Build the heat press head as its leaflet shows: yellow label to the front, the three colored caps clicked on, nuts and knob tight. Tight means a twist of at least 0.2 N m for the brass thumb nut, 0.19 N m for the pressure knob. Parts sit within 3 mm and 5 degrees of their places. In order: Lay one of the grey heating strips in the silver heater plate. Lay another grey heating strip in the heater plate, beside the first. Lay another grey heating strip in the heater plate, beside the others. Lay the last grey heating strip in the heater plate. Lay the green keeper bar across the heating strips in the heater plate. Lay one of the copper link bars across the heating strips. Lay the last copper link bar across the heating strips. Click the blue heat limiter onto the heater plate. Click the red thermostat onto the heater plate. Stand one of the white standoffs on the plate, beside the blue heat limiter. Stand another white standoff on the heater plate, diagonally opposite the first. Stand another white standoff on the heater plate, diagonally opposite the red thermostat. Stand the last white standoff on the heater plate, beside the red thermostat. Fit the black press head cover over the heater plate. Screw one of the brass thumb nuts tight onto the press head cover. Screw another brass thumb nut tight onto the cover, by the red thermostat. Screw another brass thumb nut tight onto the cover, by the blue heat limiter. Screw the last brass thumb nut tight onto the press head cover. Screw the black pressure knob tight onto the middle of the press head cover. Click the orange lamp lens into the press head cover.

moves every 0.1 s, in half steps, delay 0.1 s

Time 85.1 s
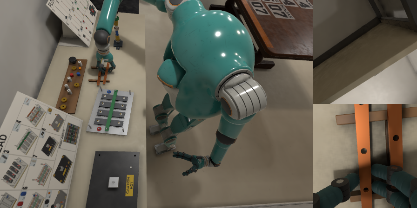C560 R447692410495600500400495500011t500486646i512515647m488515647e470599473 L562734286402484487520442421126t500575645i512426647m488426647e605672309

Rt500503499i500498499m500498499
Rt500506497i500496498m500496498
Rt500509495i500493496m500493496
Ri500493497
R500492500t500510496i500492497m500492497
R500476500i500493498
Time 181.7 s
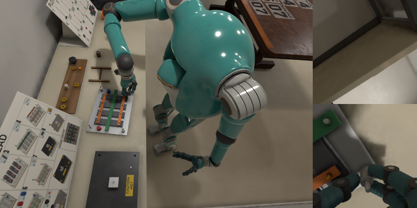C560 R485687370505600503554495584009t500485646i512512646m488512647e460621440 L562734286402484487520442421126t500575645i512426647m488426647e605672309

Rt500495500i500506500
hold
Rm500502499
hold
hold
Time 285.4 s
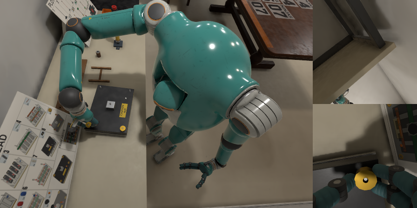C560 R442682318501600500408501539017t500482645i512517646m488514646e434614392 L575734270409484462540442429126t500575645i512426647m488426647e610672304

R502500501502616501500t500506498i500495499
R501500503501616503500t500507497
R499498502499614502500t500509497i500494498m500497499
R499500502500614500500
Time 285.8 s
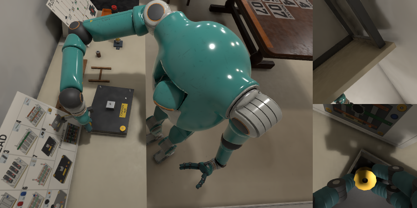C560 R442682318500600500460500592017t500481645i512516646m488514646e435617392 L575734270409484462540442429126t500575645i512426647m488426647e610672304

R500500500500614500500i500495498
R500500500502614501500
R499500502502614501500
R499498502500614500500
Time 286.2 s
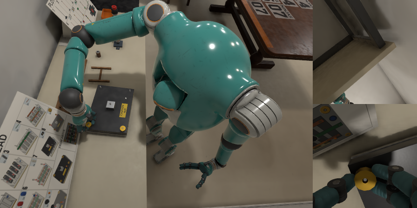C560 R442682317500600500543500590017t500481645i512516646m488514646e436621392 L575734270409484462540442429126t500575645i512426647m488426647e610672304

R501498503500614500500
R501500503500614500500t500508497i500496498
R501500503500614500500
R501498503500614500500m500498499
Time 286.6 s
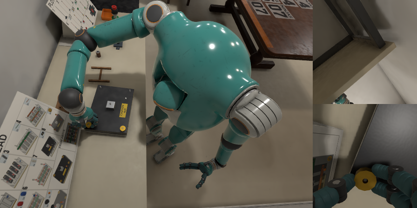C560 R442682317500600499596500527017t500481645i512516646m488515646e438625393 L575734270409484462540442429126t500575645i512426647m488426647e610672304

R501500503500614500500m500497499
R501500503501616498500t500509497i500494499m500496499
R501498503501612498500t500510496i500493498m500495498
R504498502502598501500t500509497m500494498
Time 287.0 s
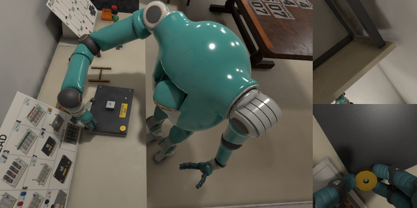C560 R442682318500600500577500437017t500482645i512517647m488515646e441632392 L575734270409484462540442429126t500575645i512426647m488426647e610672304

R504500502502582501500e516528495
R502500501500548500500t500507497m500495498
Ri500494498
R502498501500502500500t500506498
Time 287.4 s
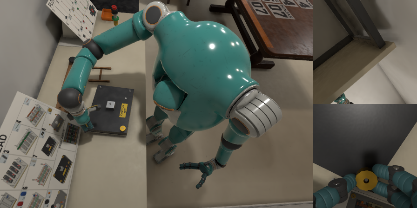C560 R442682318500600500547500412016t500483645i512517646m488515646e443636392 L575734270409484462540442429126t500575645i512426647m488426647e610672304

Ri500495498m500496499
Rt500505498i500496498m500497499
R502500501500496500500t500502500i500498500m500499500
R502500501500492500500t500499500i500501500m500501500
R503498499500478500500t500498500i500502500m500502500
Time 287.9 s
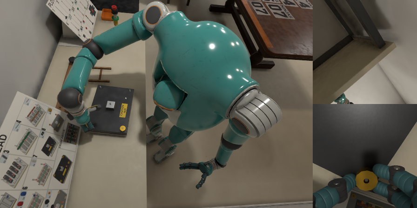C560 R442682318500600500549500413018t500482645i512518647m488516646e443636392 L575734270409484462540442429126t500575645i512426647m488426647e610672304

R503500499500460500500t500497500i500503500m500503500
R502500501500428500500t500497500i500503500m500503500
R500498500500402500500
R499498497500388500500
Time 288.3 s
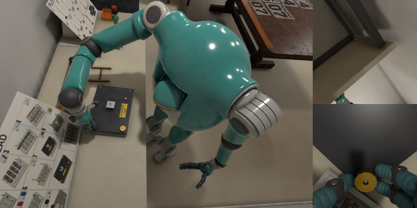C560 R442682318500600500579500439024t500478645i512521647m488519646e442634392 L575734270409484462540442429126t500575645i512426647m488426647e610672304

R501500498500386500500t500499500i500502500m500503500
R500500500501386498500t500499500
R500500500499386497500t500499500
R500500500498386499500t500499500
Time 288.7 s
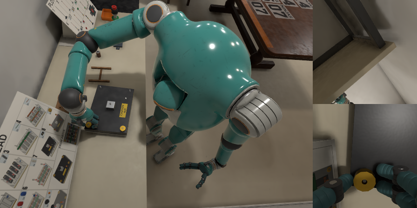C560 R442682318500600500598500520028t500477645i512523647m488522646e439627392 L575734270409484462540442429126t500575645i512426647m488426647e610672304

R502500501500388500500
R500498500500388500500
R500500500500386500500
R500500500500386500500
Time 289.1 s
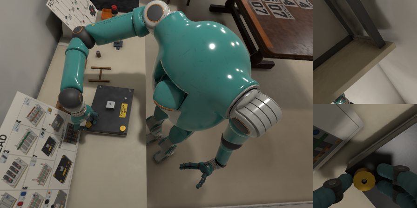C560 R442682318500600500550500586029t500476645i512523647m488523646e437622393 L575734270409484462540442429126t500575645i512426647m488426647e610672304

R500500500501386498500
R500498500500388500500
R502500501498388499500
R502500501498386499500
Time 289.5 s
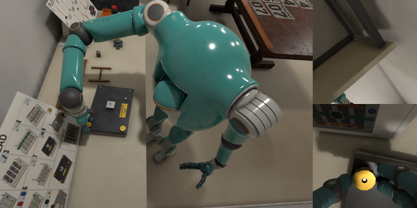C560 R442682318500600500459500591029t500476645i512523647m488523646e435617392 L575734270409484462540442429126t500575645i512426647m488426647e610672304

R500500500500386500500
R499500502500386500500
R499500502501386498500
R499500502500384500500
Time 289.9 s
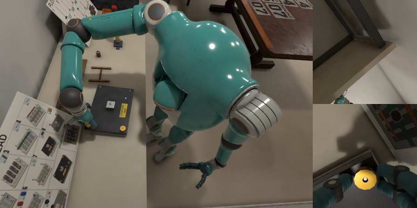C560 R442682318500600500408500539029t500476645i512523647m488523646e434614392 L575734270409484462540442429126t500575645i512426647m488426647e610672304

R500498500500386500500
R500500500500388500500
R500500500500388500500
R500500500500386500500
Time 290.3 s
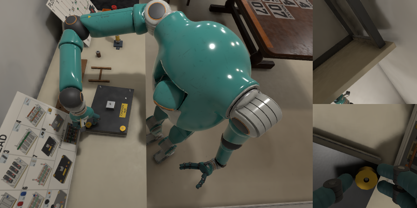C560 R442682318500600500415500447029t500476645i512523647m488523646e433610391 L575734270409484462540442429126t500575645i512426647m488426647e610672304

R499500502501388498500
R497498501501400498500
R498500499500418500500
R500500500500452500500
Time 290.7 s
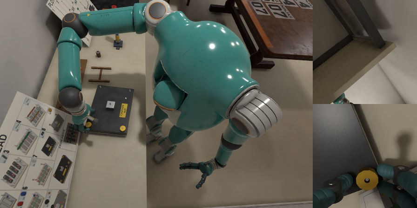C560 R442682318500600500467500406029t500476645i512523647m488523646e433608391 L575734270409484462540442429126t500575645i512426647m488426647e610672304

hold
R500500500500498500500
hold
Rt500503500i500496500m500496500
Rt500504500i500495500
Rt500504500i500495500m500496500
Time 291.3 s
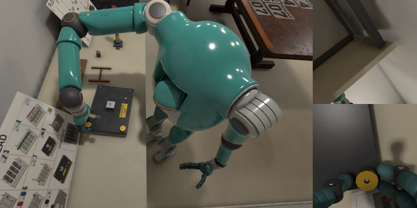C560 R442682318500600500480500402028t500477645i512522647m488522646e433607391 L575734270409484462540442429126t500575645i512426647m488426647e610672304

Rt500501500i500499500m500499500
Rt500506498i500495498m500495498
Rt500513495i500490496m500489496
Rt500518493i500486495m500486495
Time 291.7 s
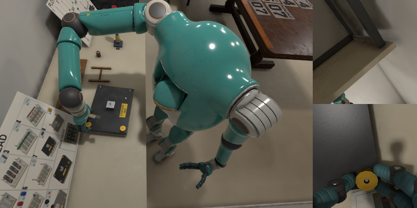C560 R442682318500600500480500402019t500482644i512518646m488518646e433607391 L575734270409484462540442429126t500575645i512426647m488426647e610672304

Rt500515493i500487495
R500498500500502500500t500515494i500487496m500487496
R500498500500516500500t500514494m500488496
R500498500500538500500t500513495i500488496
R500500500500570500500t500512495i500489496m500489496
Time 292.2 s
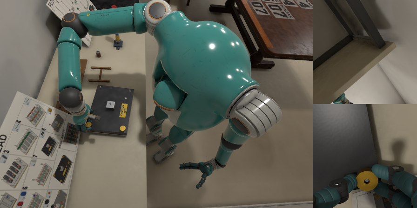C560 R442682318500600500475500403016t500484644i512516646m488517646e433607391 L575734270409484462540442429126t500575645i512426647m488426647e610672304

R500500500500600500500t500507498i500494498m500494498
R500500500500612500500t500506498
R500500500500614500500t500507498
R500500500502614501500t500508497
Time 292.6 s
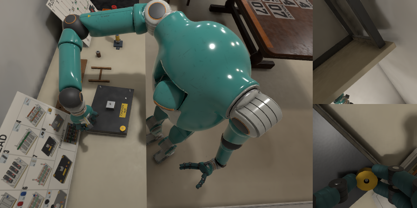C560 R442682318500600500421500439016t500483645i512516646m488517646e433610391 L575734270409484462540442429126t500575645i512426647m488426647e610672304

R500500500502614501500
R500500500500614500500t500509497i500493498
R500500500499616502500
R497500501500614500500t500508497i500494498
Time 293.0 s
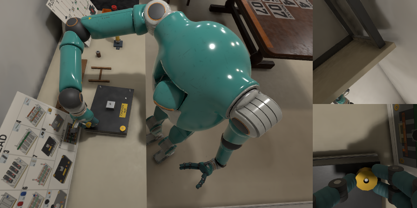C560 R443682318500600500402500520017t500483645i512516646m488516646e434613392 L575734270409484462540442429126t500575645i512426647m488426647e610672304

R497500501500614500500m500495499
R499500502502614501500
R499500502502614501500t500508497i500495498m500496499
R499500502502614501500t500507497
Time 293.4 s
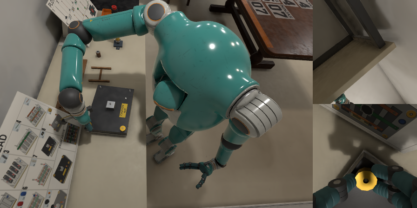C560 R442682317500600500451500587017t500482645i512516646m488516646e435616392 L575734270409484462540442429126t500575645i512426647m488426647e610672304

R499500502500614500500i500496499
R499500502500614500500
R499500502500614500500t500508497
R498500504502614501500t500509497i500495498
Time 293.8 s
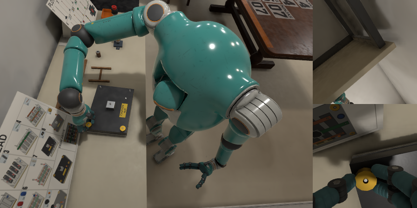C560 R442682317500600500543500590017t500482645i512516646m488516646e436622393 L575734270409484462540442429126t500575645i512426647m488426647e610672304

R501500503502614501500i500494498m500495498
R501500503502616501500
R501500503500614500500t500509497i500495498
R501500503500614500500
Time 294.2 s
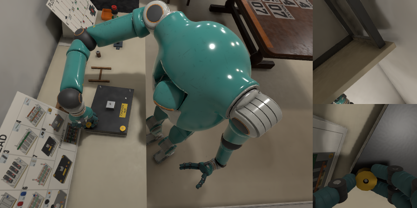C560 R442682317500600500593500537017t500482645i512516646m488516646e438625392 L575734270409484462540442429126t500575645i512426647m488426647e610672304

R503500504500614500500
R503500504500614500500
R503500504502612501500
R504498502502600501500
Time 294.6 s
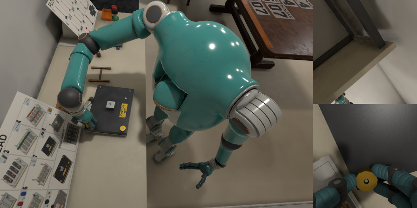C560 R442682318500600500583500445016t500483645i512516646m488517646e441632393 L575734270409484462540442429126t500575645i512426647m488426647e610672304

R504498502500582500500
R502500501500548500500
hold
hold
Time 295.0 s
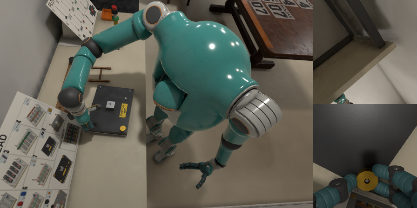C560 R442682318500600500547500412016t500483644i512517646m488517646e442635392 L575734270409484462540442429126t500575645i512426647m488426647e610672304

hold
R502498501500496500500t500504499i500497499m500497499
R502498501500492500500t500501500i500500501m500500501
R502500501500478500500t500499500i500502500m500502500
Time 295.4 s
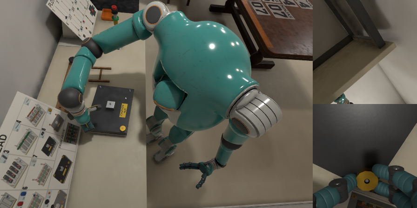C560 R442682318500600500548500412017t500483645i512517646m488517646e442635392 L575734270409484462540442429126t500575645i512426647m488426647e610672304

R503500499500460500500t500497500i500503500m500503500
R503500499500428500500t500496499i500503499m500504499
R500500500498400499500t500497500
R498498499499390497500i500502500m500501500
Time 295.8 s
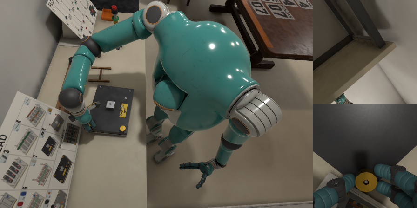C560 R442682318500600500573500432023t500480645i512520646m488521646e441632392 L575734270409484462540442429126t500575645i512426647m488426647e610672304

R498500499500386500500
R499500497500386500500t500499500i500502500m500500501
R499500497500386500500t500498500m500501500
R499498497500386500500m500501500
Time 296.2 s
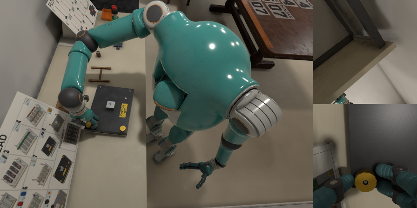C560 R442682318500600500600500509026t500478645i512521646m488522646e438626393 L575734270409484462540442429126t500575645i512426647m488426647e610672304

R500500500500386500500
R500500500500386500500
R501500498501386498500
R503500499501386498500
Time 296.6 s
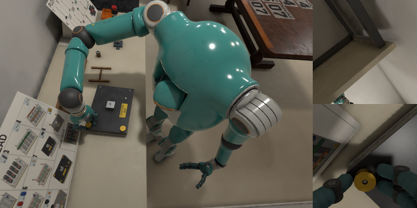C560 R442682318499600500559500581029t500476645i512523646m488523646e436621392 L575734270409484462540442429126t500575645i512426647m488426647e610672304

R500498500498386499500
R502500501498386499500
R502500501500386500500
R502500501500386500500
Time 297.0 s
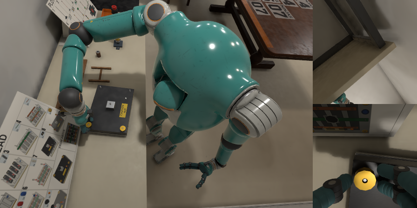C560 R442682318500600500478500598029t500476645i512523646m488523646e435617392 L575734270409484462540442429126t500575645i512426647m488426647e610672304

R500500500500386500500
R500500500500386500500
R499500502501386498500
R499498502501386498500
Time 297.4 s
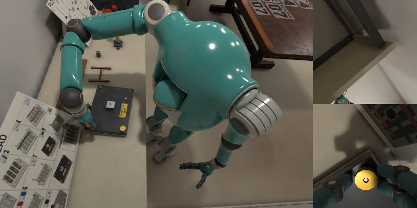C560 R443682318500600500412500547029t500476645i512523646m488523646e434613392 L575734270409484462540442429126t500575645i512426647m488426647e610672304

R500500500498386499500
R500500500498386499500
R499500502500386500500
R499500502500386500500
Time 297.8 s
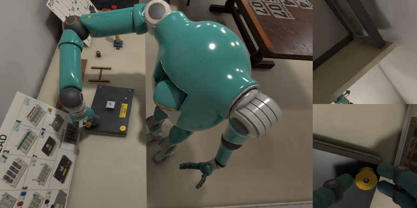C560 R442682318500600500406500465029t500476645i512523646m488523646e433610391 L575734270409484462540442429126t500575645i512426647m488426647e610672304

R499500502500388500500
R500498500500400500500
R500500500500418500500
R500500500500452500500
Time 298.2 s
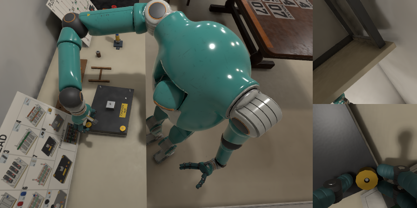C560 R442682318500600500461500408029t500476645i512523646m488523646e433607391 L575734270409484462540442429126t500575645i512426647m488426647e610672304

hold
R500500500500498500500
hold
Rt500503500i500497500m500496500
Ri500496500
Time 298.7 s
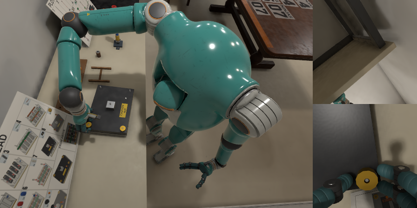C560 R442682318500600500482500402029t500476645i512523646m488523646e433607391 L575734270409484462540442429126t500575645i512426647m488426647e610672304

Rt500504500m500496500
Rt500504500i500496500m500496500
Ri500496500m500495500
Rt500503500i500496500m500501500
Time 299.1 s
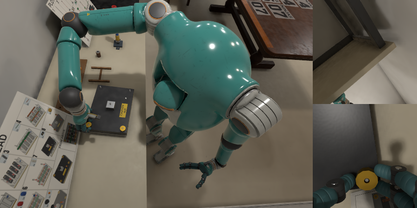C560 R442682318500600500482500402021t500480645i512519646m488519647e433607391 L575734270409484462540442429126t500575645i512426647m488426647e610672304

Rt500499500i500501500m500499500
Rt500510496i500493497m500492497
Rt500518492i500486494m500484494
Rt500518492i500485494m500484494
R500498500500502500500t500517493i500486495
R500498500500516500500
R500498500500538500500
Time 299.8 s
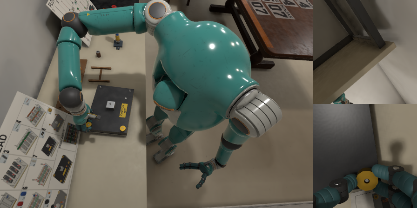C560 R442682318500600500481500402015t500484644i512516645m488517646e433607391 L575734270409484462540442429126t500575645i512426647m488426647e610672304

R500498500500568500500
R501500498500594500500
R499500497500608500500
R498500499500608500500t500518492i500486495m500485494
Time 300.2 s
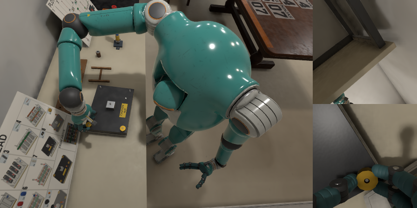C560 R443682318500600500438500421015t500484644i512516646m488516646e433608391 L575734270409484462540442429126t500575645i512426647m488426647e610672304

R498500499500610500500t500521490i500484494m500483493
R498500499500610500500t500524488i500482493m500481492
R498500499502608501500t500525487i500481492m500480491
R497500501502608501500
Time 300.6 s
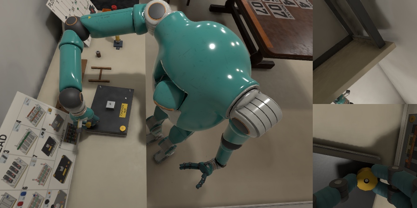C560 R443682318500600500400500501015t500484644i512515646m488516646e434612391 L575734270409484462540442429126t500575645i512426647m488426647e610672304

R497500501500610500500
R497500501500610500500
R497500501502608501500
R496500503502608501500
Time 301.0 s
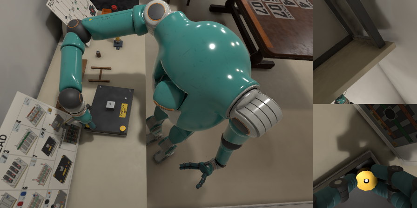C560 R442682317501600500432501573014t500484644i512515646m488515646e434616392 L575734270409484462540442429126t500575645i512426647m488426647e610672304

R496500503499610502500
R498500504502610501500
R498500504502608501500
R498500504502610501500
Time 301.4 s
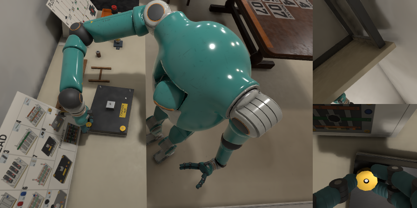C560 R442682317500600500497500600014t500484644i512515646m488515646e435618392 L575734270409484462540442429126t500575645i512426647m488426647e610672304

R500500504500610500500
R500500504500608500500
R500500504500608500500
R500500504502610501500
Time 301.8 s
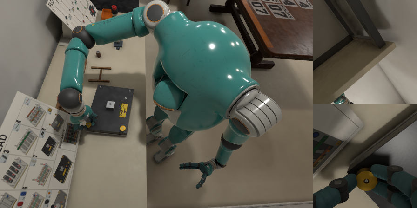C560 R442682317500600499577500564014t500484644i512515646m488516646e437623393 L575734270409484462540442429126t500575645i512426647m488426647e610672304

R502500505502610501500
R502500505500610500500
R503500504500610500500
R503500504500606500500
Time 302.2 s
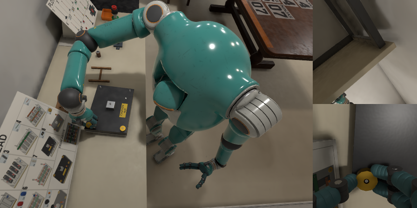C560 R442682318500600500599500487014t500484644i512515645m488516646e439628393 L575734270409484462540442429126t500575645i512426647m488426647e610672304

R504500502500596500500
R502500501500580500500
R503500499501548498500
Ri500484493m500478491
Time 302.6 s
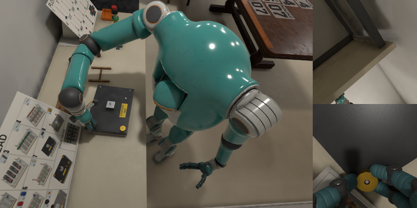C560 R442682318500600500575500434015t500484644i512514645m488517646e441632393 L575734270409484462540442429126t500575645i512426647m488426647e610672304

hold
Ri500487495
R497500496499502502500
R497500496499508502500
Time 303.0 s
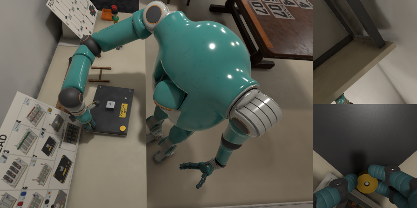C560 R442682319500600500569500428014t500484644i512512645m488518646e441633393 L575734270409484462540442429126t500575645i512426647m488426647e610672304

R497500496500516500500
R497500496500526500500
R497500496499532502500
R496500495499522502500i500490495m500476490
